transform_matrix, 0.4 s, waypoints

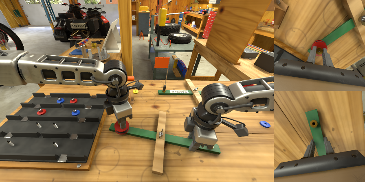R 347 -185 15, 1 0 -100, -98 20 -1, 30. L 399 70 50, 0 0 -100, -89 -46 0, 21. Base. Camera 126 3 411, 79 3 -61, 3 -100 0
right matrix: -0.195 -0.981 0.007 0.347 -0.981 0.195 -0.005 -0.185 0.003 -0.007 -1.000 0.015; gripper: 0.030
left matrix: 0.463 -0.886 0.003 0.399 -0.886 -0.463 -0.004 0.070 0.005 -0.001 -1.000 0.050; gripper: 0.021
base: 0.000 0.000 0.000

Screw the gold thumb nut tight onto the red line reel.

right matrix: -0.196 -0.981 0.004 0.348 -0.981 0.196 -0.004 -0.185 0.004 -0.005 -1.000 0.015; gripper: 0.025
left matrix: 0.442 -0.897 0.004 0.398 -0.897 -0.442 -0.004 0.071 0.005 -0.002 -1.000 0.048; gripper: 0.034
